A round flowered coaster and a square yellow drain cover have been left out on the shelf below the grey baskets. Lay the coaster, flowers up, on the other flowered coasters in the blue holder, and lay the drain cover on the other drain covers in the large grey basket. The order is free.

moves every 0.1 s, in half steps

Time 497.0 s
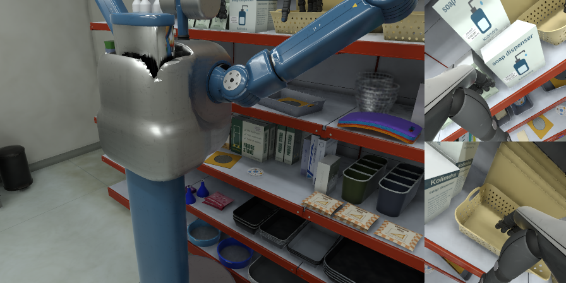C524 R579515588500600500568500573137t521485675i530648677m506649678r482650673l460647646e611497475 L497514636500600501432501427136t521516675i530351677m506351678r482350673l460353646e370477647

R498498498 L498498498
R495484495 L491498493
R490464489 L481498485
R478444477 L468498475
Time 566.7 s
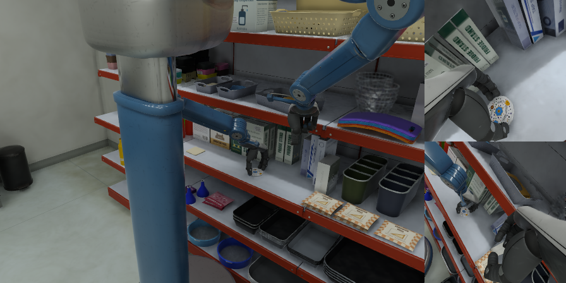C524 R574624531500600500525500597015t524541655i525592656m509562605r486557594l470556585e589496417 L552697612500600499427499432067t521479677i533392678m509390678r486443589l470444580e431583587

Lr500499497
Lm500503499
hold
hold
L494500499t501495500i500504500m500505500
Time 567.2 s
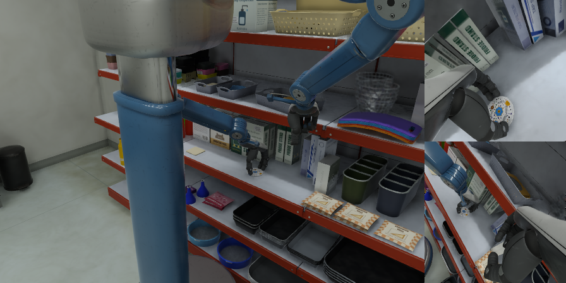C524 R574624531500600500525500597015t524541655i525592656m509562605r486557594l470556585e589496417 L552697612500600499427499432063t521477676i533392678m509391677r486442587l470443578e431583588

L494498499
L494494499
L496492499t500494499i500504499m500504499r499499499l500500499
L496486499t500493499r499499498l500499498
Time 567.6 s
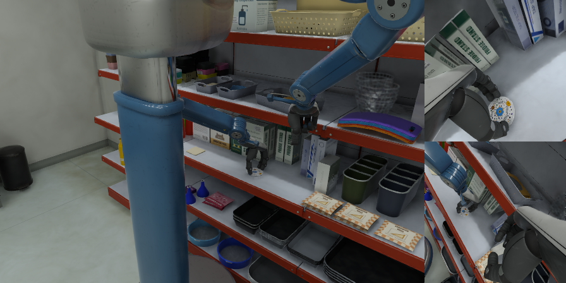C524 R574624531500600500525500597015t524541655i525592656m509562605r486557594l470556585e589496417 L552696612500600499427499432060t522476677i533397678m509392678r486441586l469443578e430583587

L495480497t500492499i500503499m500505499r499499497
L493472495t500491499r500499497l501499497
L493470493t501490499i500502500m499507499r500499497
L495478497t501489499i500503500m499507498r500499497l500499497
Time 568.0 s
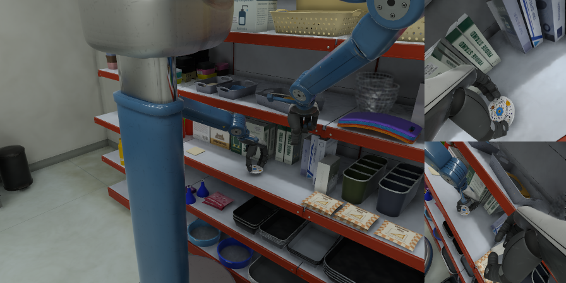C524 R574624531500600500525500597015t524541655i525592656m509562605r486557594l470556585e589496417 L551691611500600499427499432059t521475677i533397678m509392679r486440583l470442575e427583587

Lr500499497
hold
L498500500
hold
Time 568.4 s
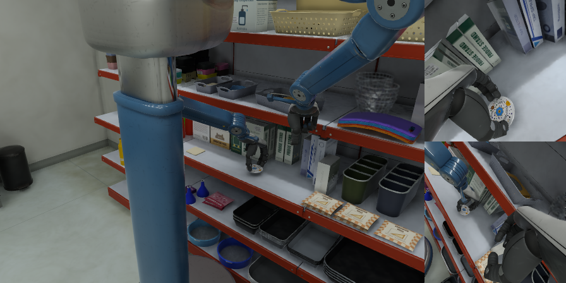C524 R575624531500600500525500597015t524541655i525592656m509562605r486557594l470556585e589496417 L551690611499600499427499432059t521475677i534397678m508392678r486440580l469441573e426583587

Lr499499499l501500499
hold
L498498500
L498498502
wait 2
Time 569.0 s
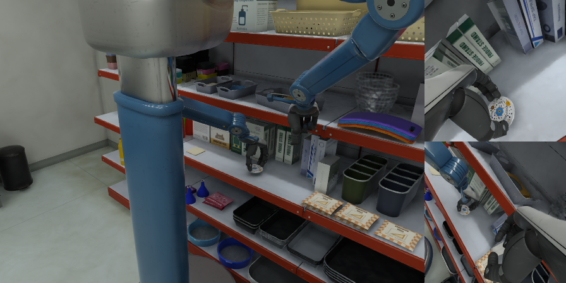C524 R574624531500600500525500597015t524541655i525592656m509562605r486557594l470556585e589496417 L551690611499600499427499432059t521475677i534397678m508392678r485439580l469441572e426583587

hold
L485482492502498500500
L469464485502496498500
L451444471504496497500
